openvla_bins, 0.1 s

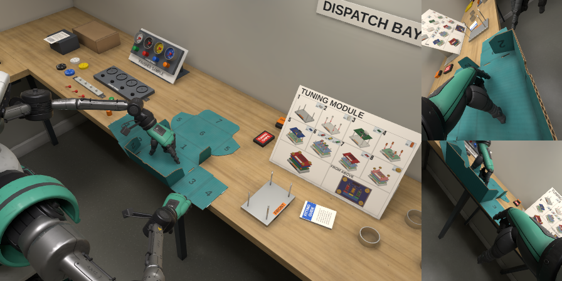R -112 237 1204, 9 53 84, 27 -83 49, 70, tips 15 -12 123, 16 103 125, 6 44 74, -10 40 66, -22 39 59. L -174 62 1393, 1 73 68, -91 -27 30, 69, tips 15 11 123, 15 -103 124, 6 -43 74, -10 -41 66, -22 -39 60. Base. Camera 1886, 0 -73 -68

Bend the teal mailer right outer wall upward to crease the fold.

125 135 136 133 145 141 187 128 128 128 128 128 128 128 128 128 128 128 128 128 128 128 128 128 128 128 128 128 145 128 130 128 128 128 128 128 128 128 128 128 128 128 128 128 128 128 128
